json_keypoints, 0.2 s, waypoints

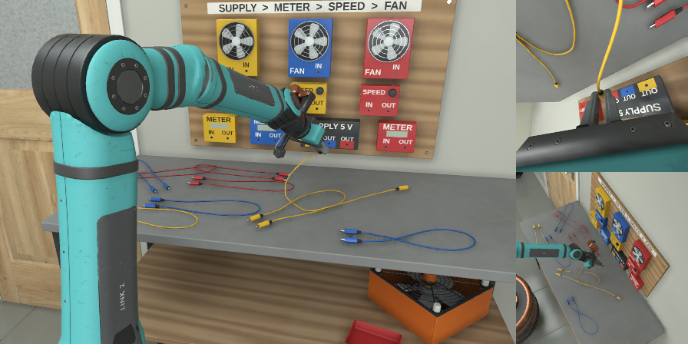R 837 18 118, 74 -16 -65, 21 98 0, 12. Camera -182 -471 499, 76 53 -37, 57 -82 -2
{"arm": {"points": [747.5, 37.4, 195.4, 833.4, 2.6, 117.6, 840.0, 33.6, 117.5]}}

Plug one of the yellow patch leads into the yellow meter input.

{"arm": {"points": [707.0, 144.0, 199.3, 797.8, 135.8, 120.5, 797.4, 155.8, 120.6]}}
